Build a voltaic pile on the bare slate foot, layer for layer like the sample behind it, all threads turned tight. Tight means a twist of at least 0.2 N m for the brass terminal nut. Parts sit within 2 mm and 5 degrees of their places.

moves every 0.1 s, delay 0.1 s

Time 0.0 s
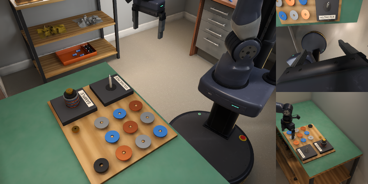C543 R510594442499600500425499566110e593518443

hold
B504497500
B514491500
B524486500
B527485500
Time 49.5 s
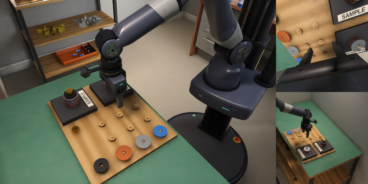C543 R480637388500600500445500583068e547535418

R512514450
R512515449
R511514450
R511513453
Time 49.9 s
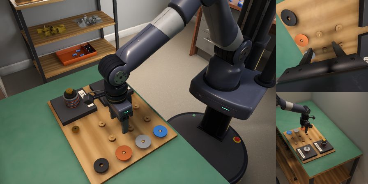C543 R485643365500600500445500583068e546541405

R509510463
R507507474
R503503488
hold
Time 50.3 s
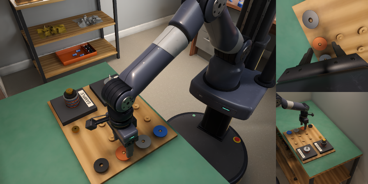C543 R489649348500600500444500583068e545548395

hold
hold
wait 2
R500499502
hold
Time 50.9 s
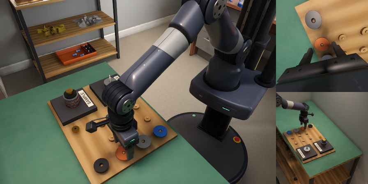C543 R489649348500600500444500583068e545548395

hold
hold
R501507501
R501514500500499500500
R500513500
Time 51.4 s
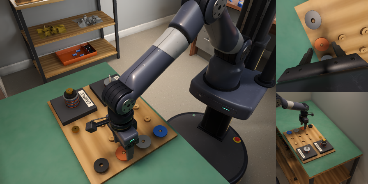C543 R489651348500600500444500583068e544549395

R500508501
hold
R501501501
hold
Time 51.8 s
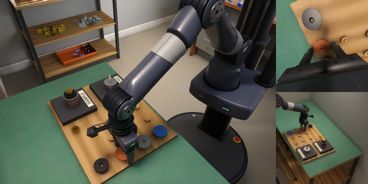C543 R489654348500600500444500583068e544550394

R500499500500500500473
hold
R501499501
hold
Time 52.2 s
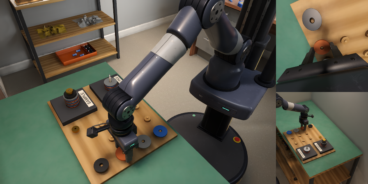C543 R489654348500600500444500583054e543550394

hold
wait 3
R500487501
R500475504
R496473520
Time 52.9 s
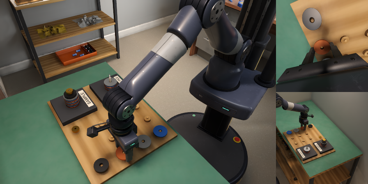C543 R489652348500600500444500583054e544549395

R492478536
R490483546
R490486550
R489488550
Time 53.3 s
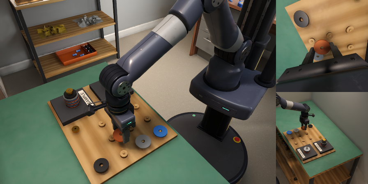C543 R485642364500600500444500583054e546540407

R489488551
R490488551
R490488550
R490488551
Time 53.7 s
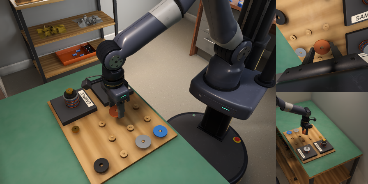C543 R481637386500600500444500583054e547535418

R489488551
R489489551
R489491550
R490494550
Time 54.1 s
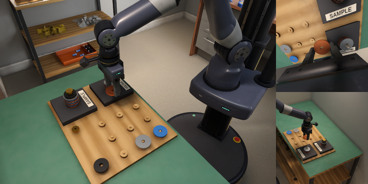C543 R476633405500600500444500583054e547533426

R490497547
R492499538
R495500525
R498500512
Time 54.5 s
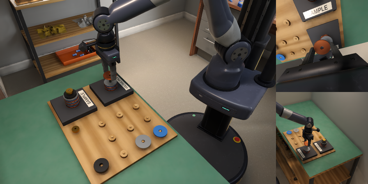C543 R472632425500600500444500583054e546533434

R500500504
hold
hold
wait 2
R501499499
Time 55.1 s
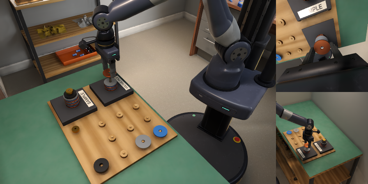C543 R471632428500600500444500583054e545533435

hold
hold
hold
R500505500
R500511499
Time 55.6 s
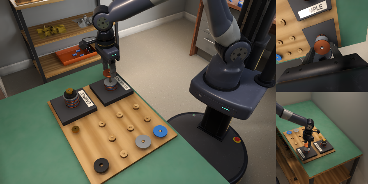C543 R471632428500600500444500583054e545533435

R500514499
R500514500
R501512501
R501510500
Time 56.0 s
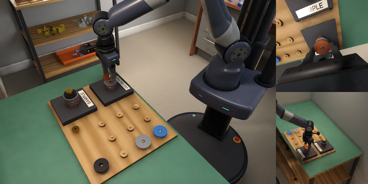C543 R471638428500600500444500583054e543535434

R500510500
R501509500
R500506500
R500503500499500500514
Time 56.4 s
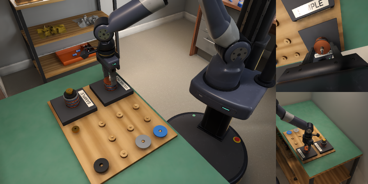C543 R471643428500600500444500583054e541536434

hold
hold
hold
hold
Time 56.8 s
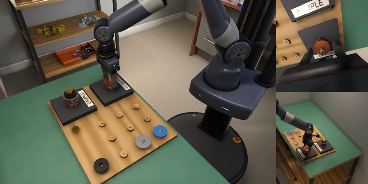C543 R471644428500600499444501583068e540537434

hold
R501487500
R503475499
R510471490
R519473479
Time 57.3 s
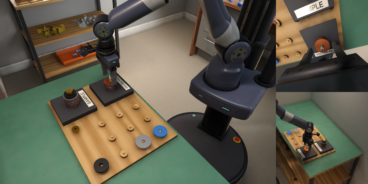C543 R472637427500600499444501583068e545533434

R527485470
R532498464
R533507462
R533511462500500500500
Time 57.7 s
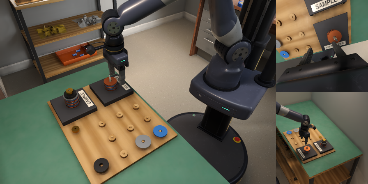C543 R482632415500600500444500583068e553529430

R532513463
R533514463500500500500
R533514464
R533514463
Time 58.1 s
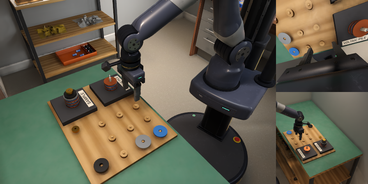C543 R496637399500600500444500583068e558527424

R532514463
R532514464
R531514465
R529513466
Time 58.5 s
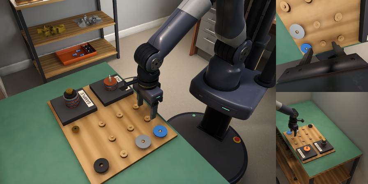C543 R510644382499600500444500583068e562527416

R523510473
R516506483
R508503492
hold
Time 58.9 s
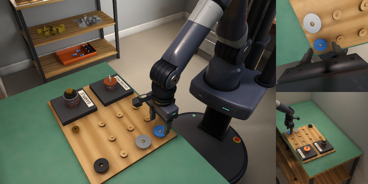C543 R521649370500600500444500583068e564529409

hold
hold
hold
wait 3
R500507501500498500500
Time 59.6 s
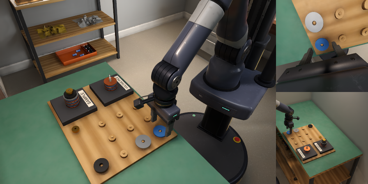C543 R521649370500600500444500583068e564529409

R500514501500497500500
R501514501500497500500
R501509501
R500504500500500500500
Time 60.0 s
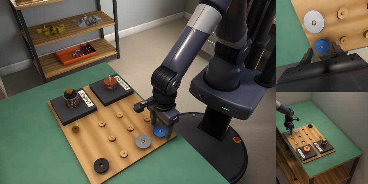C543 R521653370500600500441500581068e562530407

hold
hold
R501499501500500500469
hold
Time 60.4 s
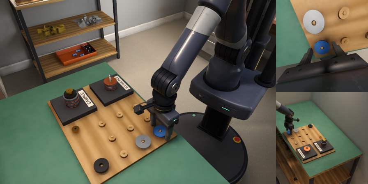C543 R521654370500600500441500581068e561531407

hold
hold
hold
hold
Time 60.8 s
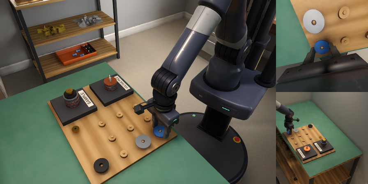C543 R521654370500600500441500581050e561531407

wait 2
R500488501
R498477503
R489474513
R480478525
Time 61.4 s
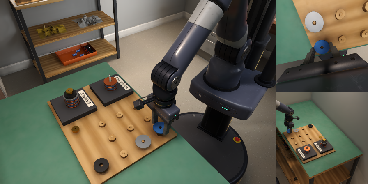C543 R520648371500600500441500581050e564529409

R473483533
R469487536
R469488537
R469488537
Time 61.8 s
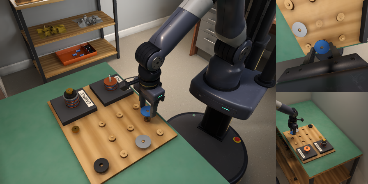C543 R508641385500600499441501581050e563526418

R468488537
R468489537
R469489537
R470489537
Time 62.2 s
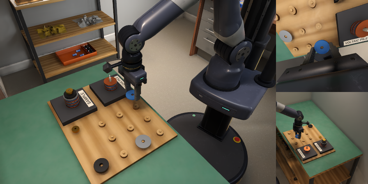C543 R494636401500600500441500581050e558527425

R469489538
R468491537
R469495536
R471498533
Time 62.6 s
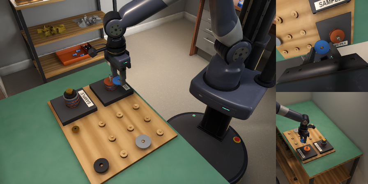C543 R479632420500600500441500581050e550530432

R478500526
R485501519
R493500509
hold
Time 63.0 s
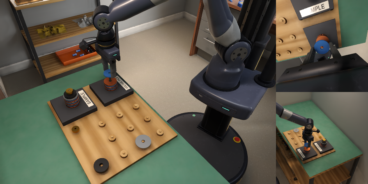C543 R471632428500600500441500581050e546533435

hold
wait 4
R501500500
hold
hold
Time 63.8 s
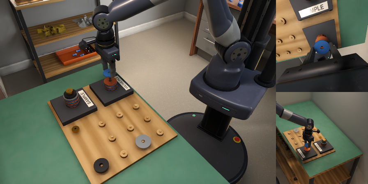C543 R471632428500600500441500581050e545533435

R501499500
hold
R501503500
R501509500
R500513500
R500514500
R500514500
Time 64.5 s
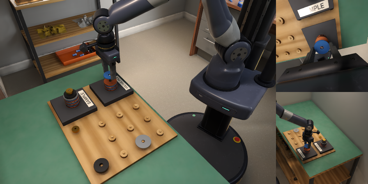C543 R471636428500600500441500581050e544534435

R501514500
R501515500
R501515500
R500507500499500500518
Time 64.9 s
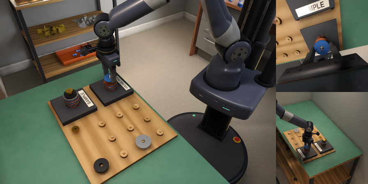C543 R472640428500600500441500581050e542535434

hold
hold
hold
hold
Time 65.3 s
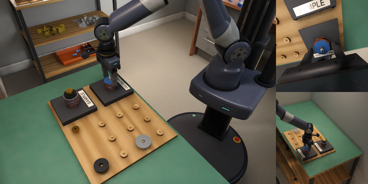C543 R471642428500600500441500581068e541536435

hold
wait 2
R501488500
R502476498
R507473487
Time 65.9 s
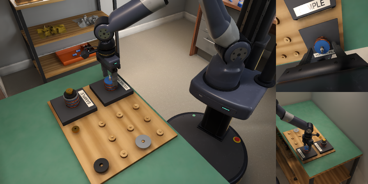C543 R471639428500600500441500581068e544534435

R514477473
R519488463
R522500457
R523508455
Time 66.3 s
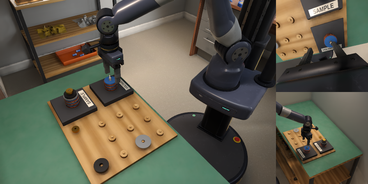C543 R478631415500600500441500581068e550530429

R522511456500500500500
R522513457
R522514457
R522514457
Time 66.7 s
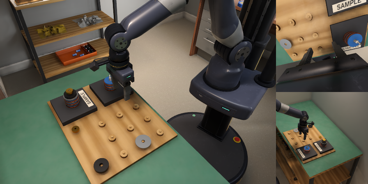C543 R486636398500600500441500581068e552530423

R523514456
R522514456
R522513457
R521513458
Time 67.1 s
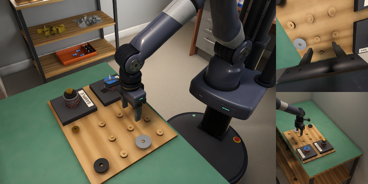C543 R496642378500600500441500581068e554532413

R520512462
R516510470
R511506478
R505503489
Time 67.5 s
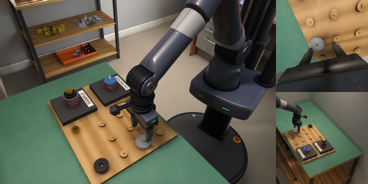C543 R505648360500600500441500581068e555536403

hold
hold
R500499501500500500500
hold
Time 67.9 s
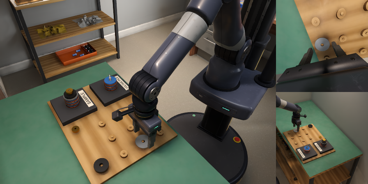C543 R505649358500600500441500581068e555537402

R501500501
R500507501500501500500
R500513501500502500500
R500513501500502500500
R500508501
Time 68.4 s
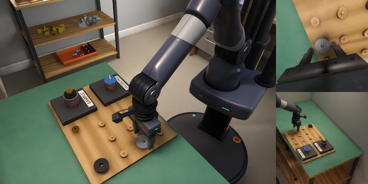C543 R505652358500600500442500582068e554538401

R500504501
hold
hold
R501499501500500500473
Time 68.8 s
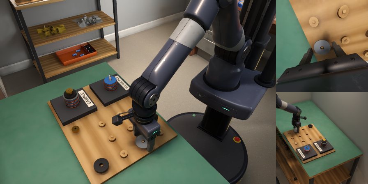C543 R505654358500600500443500582068e553539400

hold
hold
hold
hold
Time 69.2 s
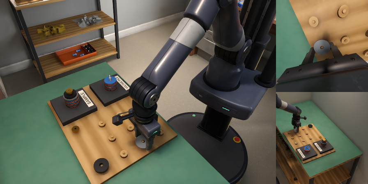C543 R505654359500600500443500582054e553539400

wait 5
R500499501
hold
hold
R500488501
R499477503
R493474516
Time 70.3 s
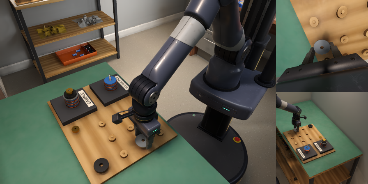C543 R505651359500600500443500582054e553538401

R486477530
R482482539
R480486543
R479488544
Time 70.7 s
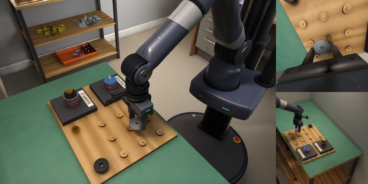C543 R498642375500600500443500582054e555532412

R479488544
R479488544
R479488544
R479488544500500500500
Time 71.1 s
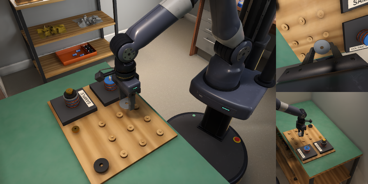C543 R489637391500600500443500582054e553531419

R479488543
R479489543
R479492544
R479495544
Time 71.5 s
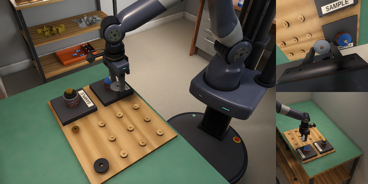C543 R479632413500600500443501582054e550531429

R480498541
R485500532
R490500522
R496500510
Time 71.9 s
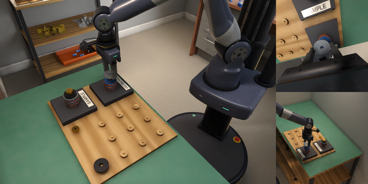C543 R472632427500600500443500582054e546533435

R499499503
hold
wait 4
R501500499
hold
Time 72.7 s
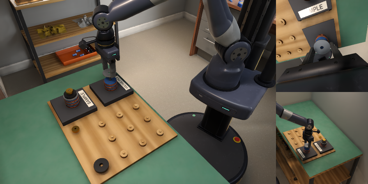C543 R471632428500600500443500582054e546533435

hold
hold
R501505501
R501511501
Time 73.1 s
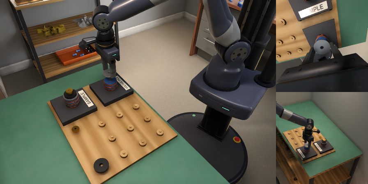C543 R471632428500600500443500582054e545533435

R500514500
R500513500
R501512500
R501509500
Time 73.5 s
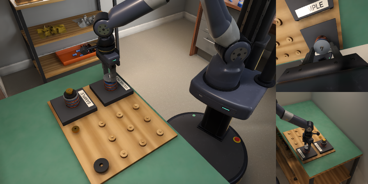C543 R472638428500600500443500582054e543534435

R501506500
R501502500500500500514
hold
R500500500
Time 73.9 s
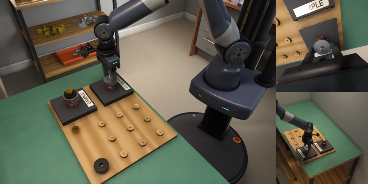C543 R472641428500600500443500582061e542535435

hold
hold
hold
R501488500
R501477497
